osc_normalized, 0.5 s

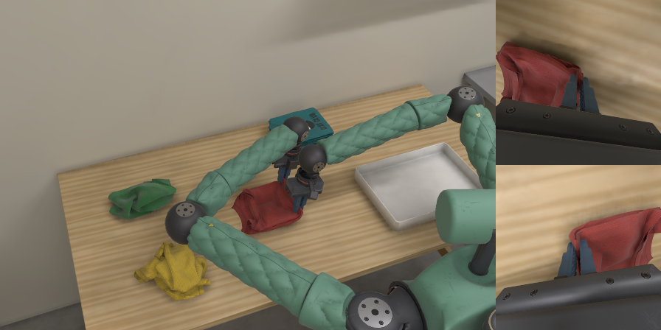R 635 164 51, 0 18 -98, 0 98 18, 8. L 777 159 54, 0 17 -98, 1 -98 -17, 7. Base. Camera -450 739 1389, 68 -25 -68, -35 -94 -1

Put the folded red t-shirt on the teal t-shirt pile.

[0.005, -0.001, 0.268, 0.000, 0.000, 0.000, 0.89, -0.001, -0.001, 0.272, 0.000, 0.000, 0.000, 1.00, 0.000, 0.000, 0.000]
